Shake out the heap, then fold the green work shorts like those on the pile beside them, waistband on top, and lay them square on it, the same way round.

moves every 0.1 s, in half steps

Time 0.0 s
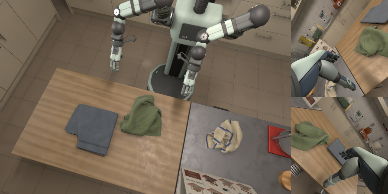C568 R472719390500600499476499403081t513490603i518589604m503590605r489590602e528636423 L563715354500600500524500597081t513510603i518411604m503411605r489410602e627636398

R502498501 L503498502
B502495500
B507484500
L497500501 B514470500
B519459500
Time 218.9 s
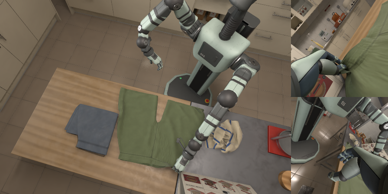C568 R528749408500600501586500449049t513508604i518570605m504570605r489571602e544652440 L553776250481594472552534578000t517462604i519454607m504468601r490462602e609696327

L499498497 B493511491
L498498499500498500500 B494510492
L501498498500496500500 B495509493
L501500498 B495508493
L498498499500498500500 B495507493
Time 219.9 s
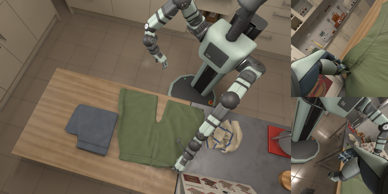C568 R537749411500600501584500445049t513508604i518570605m504570605r489571602e554652442 L553776250481594472553534578000t517462604i519454607m504468601r490462602e613698326

L502498501500498500500 B498503498
B499502499
hold
hold
hold
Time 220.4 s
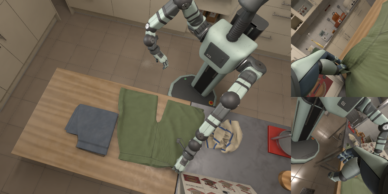C568 R537749411500600501584500445049t513508604i518570605m504570605r489571602e555652442 L553776250481594472552534578000t517462604i519454607m504468601r490462602e614698326

hold
hold
R524502472500498500500t500496500i500503500m500503500r500503500
R546504444500494500500t500495500i500505500m500505500r500505500
R553506432500494500500t500495500
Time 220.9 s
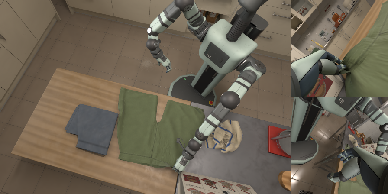C568 R543750403500600501585500447056t512505604i518574605m503574605r489575602e557652438 L553776250481594472552534578000t517462604i519454607m504468601r490462602e614698326

R553506432500494500500
R552504433499494502500
R552504433497494501500
R552506433498494499500
R551506435500494500500
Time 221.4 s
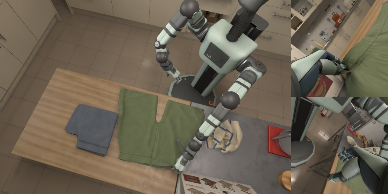C568 R557751384500600501588500453059t512503604i518575605m503575605r489576602e562654427 L553776250481594472552534578000t517462604i519454607m504468601r490462602e614698326

R549506434500494500500
R552506433498494499500
R551506435497494501500
R550506437499494502500
R552506438498494499500
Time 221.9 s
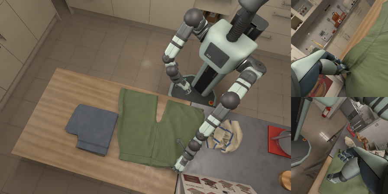C568 R571753365500600500591501458059t512503604i518575605m503575605r489576602e567658417 L553776250481594472552534578000t517462604i519454607m504468601r490462602e614698326

R551508442498494499500
R547514449e498526473
R546518455500496500500e487526478
R546520463498496499500e485528479
R547524465497496501500e486528480
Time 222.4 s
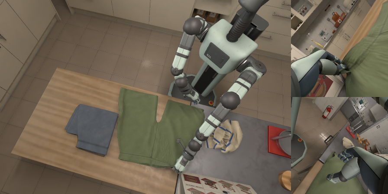C568 R585758351500600500592500462059t512503604i518575605m503575605r489576602e567664410 L553776249481594472552534578000t517462604i519454607m504468601r490462602e614698326

R547524465499496502500e486534477
R547522465500494500500e493536473
R546522467e497538470
R547524465498496499500e496540472
R547524465497496501500e496544472
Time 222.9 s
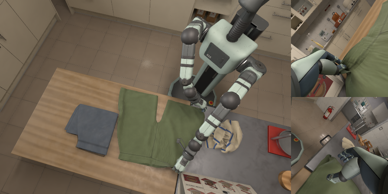C568 R598765340500600500594500466059t512503604i518575605m503575605r489576602e566673403 L553776249481594472552534578000t517462604i519454607m504468601r490462602e614698326

R543522468499496502500e498544473
R525512482
R508502498
hold
hold
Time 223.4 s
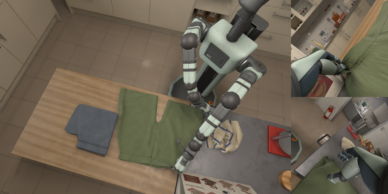C568 R602768337500600500594500467059t512503604i518575605m503575605r489576602e566679399 L553776249481594472552534578000t517462604i519454607m504468601r490462602e614698326

hold
hold
R498498503
hold
R498498503
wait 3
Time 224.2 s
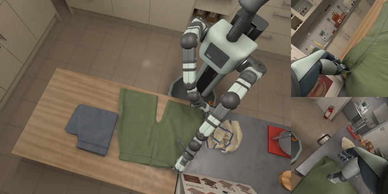C568 R602768337500600500594500467059t512503604i518575605m503575605r489576602e566679399 L553776249481594472552534578000t517462604i519454607m504468601r490462602e614698326

R510514499500496500500t500504500i500496500m500496500r500497500e495522490
R519530495t501510500i500495500m500497500r500496500e494536482
R524534491501496498500t500502500i500499500m500499500r500499500e498542480
R522534490498494499500t500505500i500497500m500498500r500498500e498544480
R521534492498494499500t500498500i500501500m500499500e501542482
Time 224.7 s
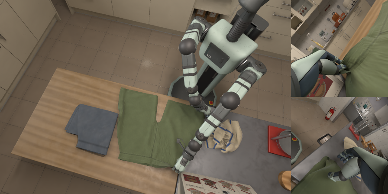C568 R606775334500600500596500471051t513508604i518572605m504573605r489574602e565686396 L553776249481594472552534578000t517462604i519454607m504468601r490462602e614698326

R520530494500496500500i500499500e502540485
R513518498t500498500i500501500
hold
R501498503
hold
hold
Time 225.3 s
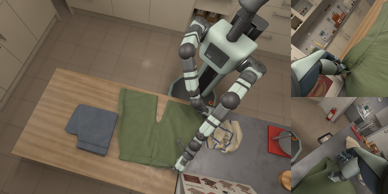C568 R609779333500600500596500473052t513507604i518572605m504572605r489572602e565691394 L553776249481594472552534578000t517462604i519454607m504468601r490462602e614698326

hold
R501500503
R501504503
R499508502
R499508502
R501508503
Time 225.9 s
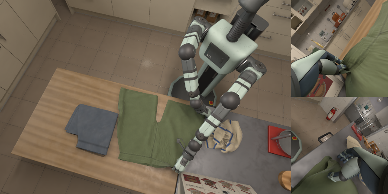C568 R609781333500600500596500473052t513507604i518572605m504572605r489572602e566692393 L553776249481594472552534578000t517462604i519454607m504468601r490462602e614698326

R500508504
R500508504
R501508503
R501508503e492518498
R501506503e488518500
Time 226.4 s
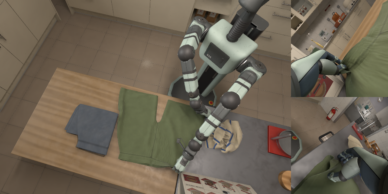C568 R609783333500600500596500473052t513507604i518572605m504572605r489572602e565694393 L553776249481594472552534578000t517462604i519454607m504468601r490462602e614698326

R501498503e504502498
hold
R501500503
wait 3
Rt500503500i500498500m500498500r500498500
Ri500499500m500499500r500495500
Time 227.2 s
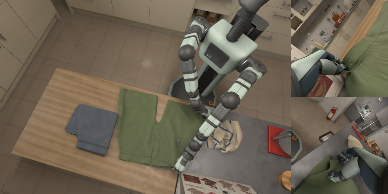C568 R609783333500600500596500473052t513507604i518571605m504571605r489572602e566694393 L553776249481594472552534578000t517462604i519454607m504468601r490462602e614698326

Rt501515499i500492500m500496500r500494500
Rt500502500i500498500m500498500r500499500
Rt500507500i500496500m500498500r500498500
R501502503t500496500i500501500m500499500r500501500
Rt500501500i500497500m500498500r500497500
Ri500499500m500498500r500497500
